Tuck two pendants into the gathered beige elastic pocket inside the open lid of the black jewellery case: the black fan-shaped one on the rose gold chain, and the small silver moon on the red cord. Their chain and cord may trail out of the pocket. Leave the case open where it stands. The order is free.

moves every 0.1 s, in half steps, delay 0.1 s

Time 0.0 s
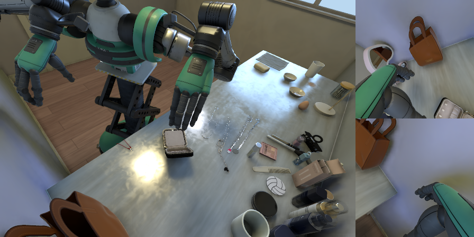C549 R419585340500600501465500406096t515488623i521606624m504606625r487607622l472604602e348553392 L509577323500600500535500594096t515512623i521394624m504394625r487393622l472396602e555586396

hold
Lm500502500
Li498500500m500519499r500511501l500502501
Li496500500m500544485r500542494l502524507
Li495500500m502556462r502564467l506554496
Li496500500m502543456r503553448l507562468
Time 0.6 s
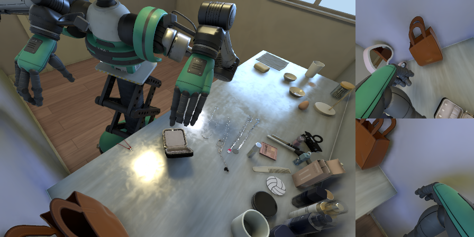C549 R419585340500600500465500406096t515488623i521606624m504606625r487607622l472604602e348553392 L509577323500600500535500593087t515512623i518395624m504426618r487420621l473409608e555586396

Lm502519467r502525453l504539454
Ll502513464
Lm500501493r500500492
Li500503501m500500496r500500497l501500494
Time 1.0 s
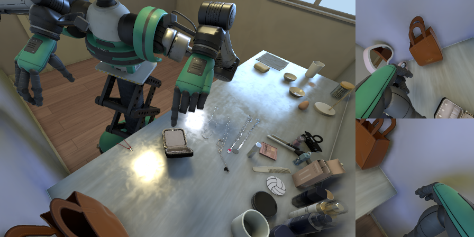C549 R419585340500600500465500406096t515488623i521606624m504606625r487607622l472604602e348553392 L509577324500600500535500593072t515512623i515395624m506456578r490460569l478461564e555586396

L504504501500496500500t500494501i500511501
L510510502500490500500t500489502i500516500
L519520501499482502500t500488501i500514496
L526530500497474501500t500489499i500512488l500500499
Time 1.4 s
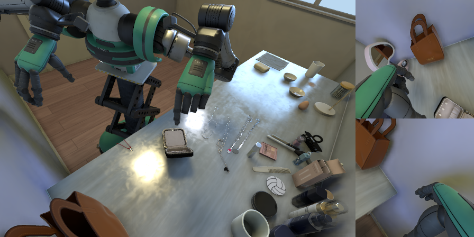C549 R419585340500600500465500406096t515488623i521606624m504606625r487607622l472604602e348553392 L511578324500600500531500595057t515505625i515408625m506456575r490460566l479461560e555587396

L530538501497468501500t500490494i501512484
L533540503497464501500t500489487i501511487
L533540503497462501500t501488484i501510494
L534540501497462501500t501490487i501510498
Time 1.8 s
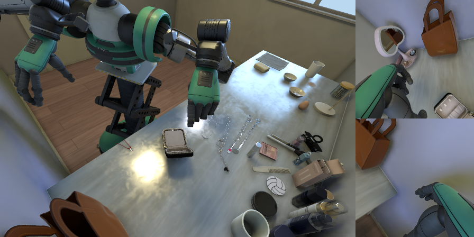C549 R419585340500600501465500406096t515488623i521606624m504606625r487607622l472604602e348553392 L517586324499600498507503600035t516490616i516424608m506456575r490460566l479461560e555593402

L534542501499464502500t501488493
L536542502499464502500t501490498i501505500
L536542502497464501500t501489499i500504500e497516535
L534540501497464501500t499501499i500503499m500500499r500500499
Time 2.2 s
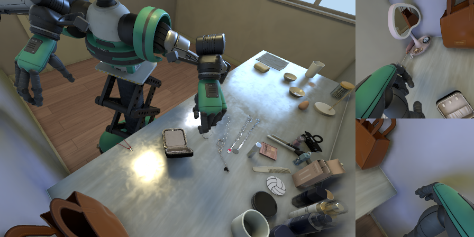C549 R419585340500600501465500406096t515488623i521606624m504606625r487607622l472604602e348553392 L525595324498600496481503598017t517477607i518433608m506456575r490460566l479461560e554598409

L533540503497464501500t500497498i501508497m500500497r500500497l500500498
L533540503497464501500t500502500i500501500m500501500r500499500l501500500
L534542501497464501500t501498501i500500501m500500501r500500501
L534540501497464501500t501497501
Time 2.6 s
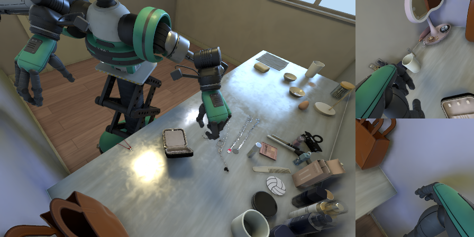C549 R419585340500600500465500406096t515488623i521606624m504606625r487607622l472604602e348553392 L532604324498600493456505589012t517474606i518437607m506457573r490460565l479461559e553601415

L534542501499462502500t500496499i500503499m500499500r500500499
L534542501499462502500t501491496i502509496m500500497r500500497l500500498
L534542501497464501500t500498499i500501499m501500500r500499500l499500500e498500514
L533540503497464501500t500501501i499497501m500500501r500500501l500500501e499498513
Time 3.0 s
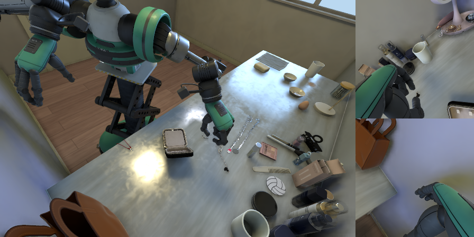C549 R419585340500600500465500406096t515488623i521606624m504606625r487607622l472604602e348553392 L539613324498600492433505574005t518468605i519441606m506456572r490460564l479461559e552603418

L533540503497464501500l500500501
L534542501497464501500
L534542501497464501500
L534540501499462502500
